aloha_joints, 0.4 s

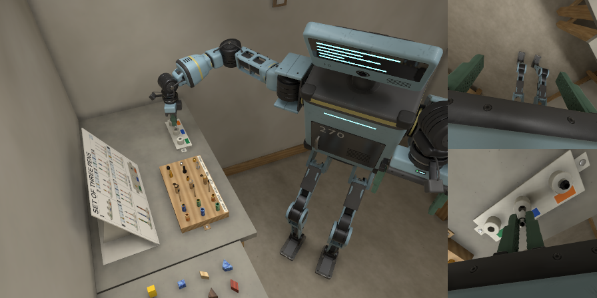R joints 108 112 -95 86 -86 77 -149, 216 -733 83, 0 0 -100, -85 -53 0, 12. L joints 142 34 -79 87 -68 116 -120, 483 193 412, 0 0 -100, 0 -100 0, 110. Torso joints 413. Base. Camera 1069 91 988, -61 -40 -68, -53 85 -2
[2.481, 0.594, -1.385, 1.514, -1.188, 2.016, -2.099, 1.00, 1.878, 1.962, -1.663, 1.504, -1.499, 1.352, -2.600, 0.11, 0.413, 0.000, 0.000, 0.000]

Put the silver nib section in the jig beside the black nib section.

[2.481, 0.594, -1.385, 1.514, -1.188, 2.016, -2.099, 1.00, 1.861, 1.939, -1.746, 1.483, -1.480, 1.251, -2.606, 0.00, 0.413, 0.000, 0.000, 0.000]
